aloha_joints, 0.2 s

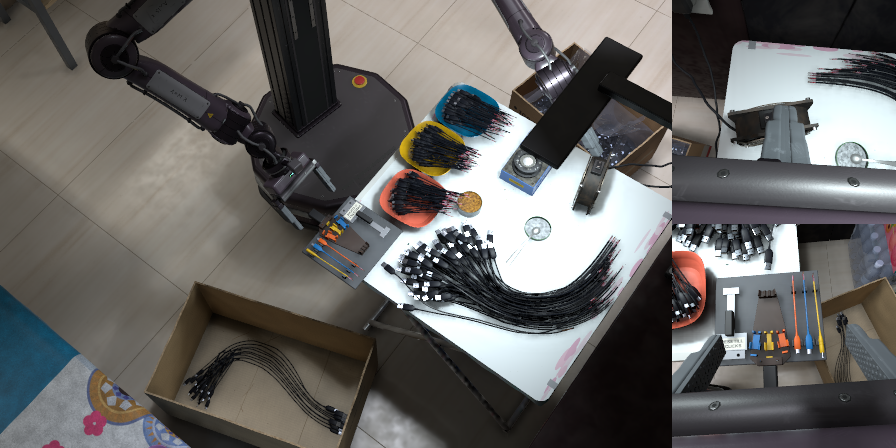R joints -24 72 -36 109 8 -20 -118, 374 -328 154, 62 13 -78, 20 -98 0, 110. L joints 32 11 -28 55 0 -46 -143, 719 212 200, 64 12 -76, 18 -98 0, 0. Torso joints 746. Base. Camera 1133 -769 1794, -38 24 -89, 65 75 -7
[0.553, 0.200, -0.484, 0.968, -0.001, -0.796, -2.492, 0.00, -0.415, 1.254, -0.624, 1.900, 0.135, -0.351, -2.053, 1.00, 0.746, 0.000, 0.000, 0.000]

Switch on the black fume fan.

[0.639, 0.151, -0.506, 0.766, 0.004, -0.698, -2.490, 0.01, -0.416, 1.255, -0.625, 1.902, 0.136, -0.352, -2.053, 1.00, 0.746, 0.000, 0.000, 0.000]
